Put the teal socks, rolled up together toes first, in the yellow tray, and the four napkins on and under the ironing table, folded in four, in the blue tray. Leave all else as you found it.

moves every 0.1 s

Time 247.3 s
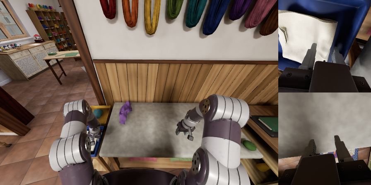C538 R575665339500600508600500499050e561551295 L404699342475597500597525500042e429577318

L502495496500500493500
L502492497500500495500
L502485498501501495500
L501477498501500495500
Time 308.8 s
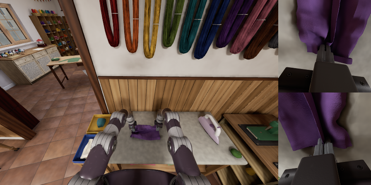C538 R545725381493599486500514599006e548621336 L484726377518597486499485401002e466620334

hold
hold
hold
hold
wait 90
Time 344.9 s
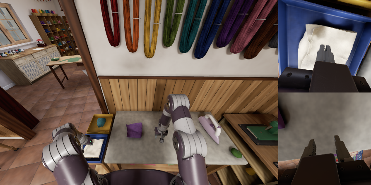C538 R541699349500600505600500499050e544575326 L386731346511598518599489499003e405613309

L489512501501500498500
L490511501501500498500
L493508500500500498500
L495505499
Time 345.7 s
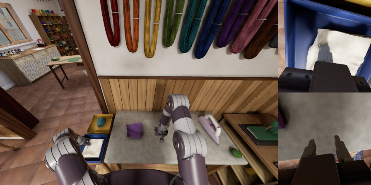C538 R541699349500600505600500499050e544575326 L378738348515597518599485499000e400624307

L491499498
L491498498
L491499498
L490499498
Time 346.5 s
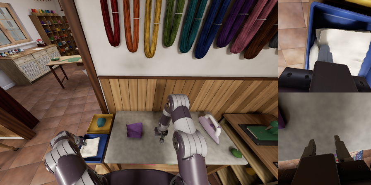C538 R541699349500600505600500499050e544575326 L369737347515597518599485499000e396627305

L500479497501500504500
L501480497501500503500
L501487497
hold
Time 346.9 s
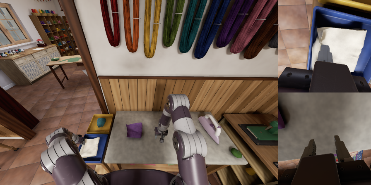C538 R541699349500600505600500499050e544575326 L368730347511598518599489499000e396618305

hold
L502499499
L502498499500500501500
hold
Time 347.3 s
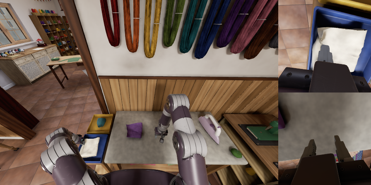C538 R541699349500600505600500499050e544575326 L368730347510598518599490499000e397618305

L508497497500500501510
L518495496500500502500
L525493495500499503510
L527492495499499504500
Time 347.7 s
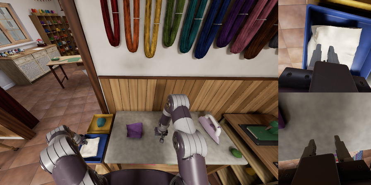C538 R541699349500600505600500499050e544575326 L372729346508598518600492500019e400613306

L527493495499499504507
L526497496500498504500
L525500496500497503507
L525501496500496503500
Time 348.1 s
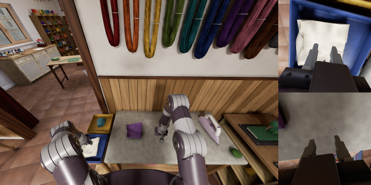C538 R541699349500600505600500499050e544575326 L384727345500599517600499503034e406607309

L525501496500496503507
L526501496500496504500
L526501495500496504507
L525501495500496503500
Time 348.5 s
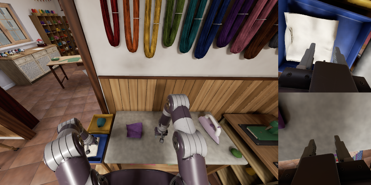C538 R541699349500600505600500499050e544575326 L394728344494598516599505509048e414605311

L519506496500497502500
L510516497
L504518496
L501509496
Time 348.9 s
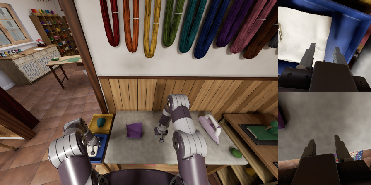C538 R541699349500600505600500499050e543575326 L399733344491598515599507512048e417609313

hold
hold
hold
hold
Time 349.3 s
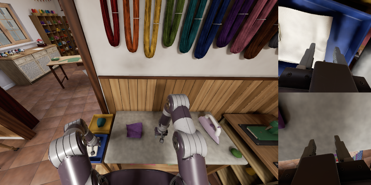C538 R541699349500600505600500499050e543575326 L399733344491598516599507512048e417610313

L501500497
L501500498
Re495504503 L501500498501500500500e499508500
L502500499e501509497
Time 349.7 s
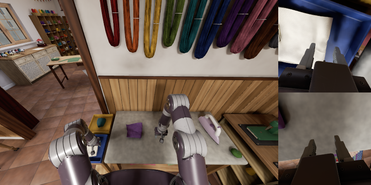C538 R541700349500600505600500499050e544575326 L399734344492598516599507512048e418610312

L501501498499500500500e497508504
L500503498498500500500e491509512
L499505499497500499500e490510514
L499505500497500499500
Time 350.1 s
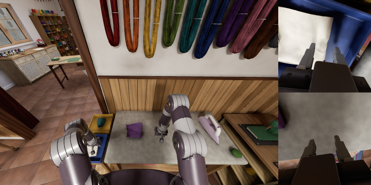C538 R541699349500600505600500499050e543575326 L398735344492599513599506512048e416611315

L499505500497500500500
L500504499497500500500
L500504498
L501504499499500500500
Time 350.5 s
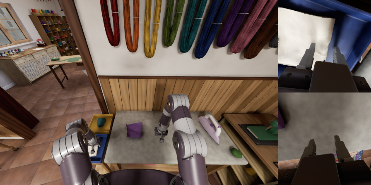C538 R541699349500600505600500499050e543574326 L397737344493599509599506512048e416613316

L501505499
L502505499
L502505498
L501504499
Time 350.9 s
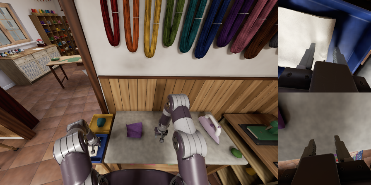C538 R541699349500600505600500499050e544574326 L397739344493599509599506512048e416616316

L501504499
R502501498 L502499498
R502501498
hold
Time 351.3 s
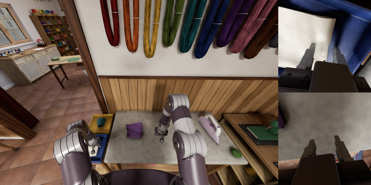C538 R541699349500600505600500499050e544575326 L397740344493599509599506512048e415616316

hold
hold
hold
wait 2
L501500499
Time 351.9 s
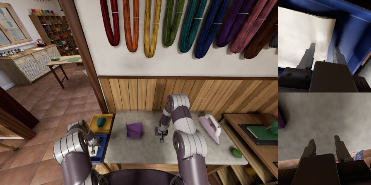C538 R541699349500600505600500499050e544574326 L397740344493599509599506512048e416616316

L501501499
hold
L501501499500500500497
L500501499
